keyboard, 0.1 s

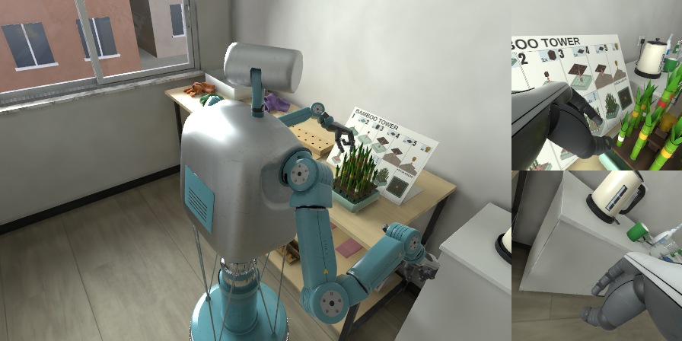R 514 820 611, 0 100 0, 100 0 3, 13, tips 15 27 124, 15 67 125, 7 44 74. L 422 719 1207, 15 71 -69, -98 1 -21, 13, tips 15 -27 125, 15 -66 126, 6 -44 74. Base. Camera 879, 1 57 82, 100 -2 0

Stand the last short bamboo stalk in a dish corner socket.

L> a13 r10 w4
